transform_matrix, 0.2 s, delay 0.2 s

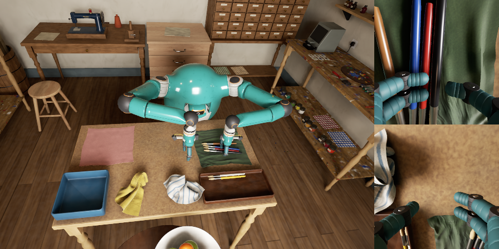R 477 -105 98, 6 0 -100, -100 1 -6, 49, tips 0 -34 145, 12 33 147, -12 32 147. L 410 122 16, 0 -2 -100, 99 -16 0, 20, tips 0 19 130, 12 -18 131, -12 -18 131. Base. Camera 1189 -264 1000, -71 14 -69, 13 99 7
right matrix: -0.012 -0.998 0.061 0.477 -1.000 0.012 0.000 -0.105 -0.001 -0.061 -0.998 0.098; gripper: 0.049; thumb: 0.000 -0.034 0.145; index: 0.012 0.033 0.147; middle: -0.012 0.032 0.147
left matrix: 0.159 0.987 0.001 0.410 0.987 -0.159 -0.015 0.122 -0.015 0.003 -1.000 0.016; gripper: 0.020; thumb: 0.000 0.019 0.130; index: 0.012 -0.018 0.131; middle: -0.012 -0.018 0.131
base: 0.000 0.000 0.000

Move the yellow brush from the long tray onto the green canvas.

right thumb: 0.000 -0.033 0.145; index: 0.012 0.032 0.147
left matrix: 0.159 0.987 0.001 0.410 0.987 -0.159 -0.015 0.123 -0.015 0.003 -1.000 0.027; gripper: 0.022; thumb: 0.000 0.020 0.130; index: 0.012 -0.019 0.131; middle: -0.012 -0.019 0.131
